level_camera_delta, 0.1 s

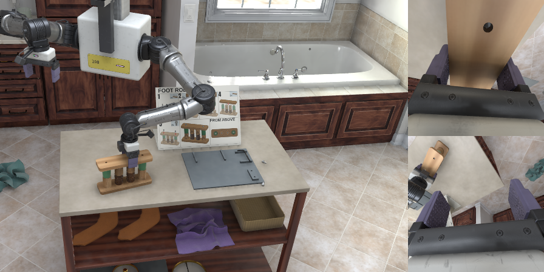R -525 772 1525, 0 100 0, -98 0 21, 94. L -214 1152 1563, 0 100 0, 44 -1 -90, 70. Base. Camera 1281, 5 54 84, 100 -9 0

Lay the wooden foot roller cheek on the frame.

R500500500 L500500500500500500512 B500500500
